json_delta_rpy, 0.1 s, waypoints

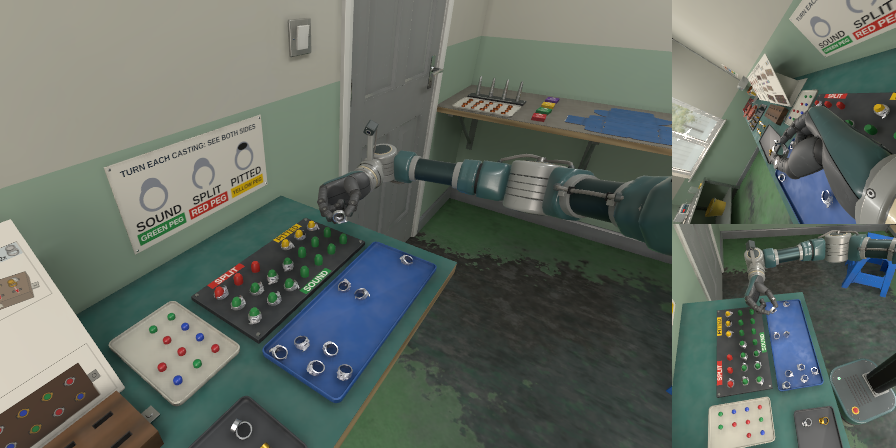R 573 -256 181, -44 89 -6, 89 43 -17, 10, tips 15 29 125, 15 64 126, 6 43 72, -9 40 64, -21 40 58. Base. Camera 322 292 550, 35 -76 -55, -90 -43 1

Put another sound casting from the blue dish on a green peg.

{"arm": {"position": {"x": 23.6, "y": -3.9, "z": 8.9}, "rotation": {"roll": 4.3, "pitch": 8.1, "yaw": -5.0}, "grip": 0.00, "thumb": {"thumb_x": -0.3, "thumb_y": 4.0, "thumb_z": -0.6}, "index": {"index_x": 0.3, "index_y": -3.6, "index_z": -0.7}, "middle": {"middle_x": -0.1, "middle_y": -0.1, "middle_z": -0.2}, "ring": {"ring_x": 0.0, "ring_y": 0.0, "ring_z": 0.4}, "little": {"little_x": 0.2, "little_y": -0.5, "little_z": 0.5}}, "base": {"forward": -0.1, "left": 0.1, "turn_left": 0.0}}
